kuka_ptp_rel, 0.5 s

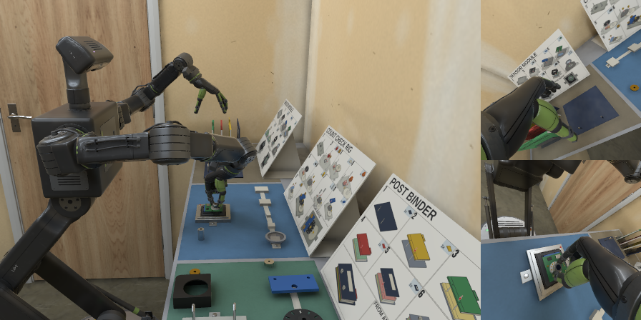R joints 102 24 -114 82 -37 71 88, 433 -52 47, -1 -1 -100, -69 73 0, 7, tips 15 31 124, 16 61 125, 7 45 63, -10 43 56, -22 42 51. L joints 97 81 -58 113 86 -93 31, 412 384 264, 1 0 -100, -100 0 -1, 96, tips 15 12 123, 21 -106 124, 4 -106 125, -13 -107 122, -28 -104 102. Torso joints 372. Base. Camera 446 -1166 565, 6 95 -32, 100 -6 1

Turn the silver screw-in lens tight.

R: PTP_REL {A1 0.95, A2 2.16, A3 -1.02, A4 3.16, A5 -0.28, A6 -5.60, A7 6.50}
R: GRIP(9.3)
R: SET_thumb({thumb_x -2.2, thumb_y -13.8, thumb_z 3.1})
R: SET_index({index_x -1.9, index_y 14.3, index_z 3.8})
L: PTP_REL {A1 -0.03, A2 -0.01, A3 -0.02, A4 -0.07, A5 -0.02, A6 0.04, A7 -0.05}
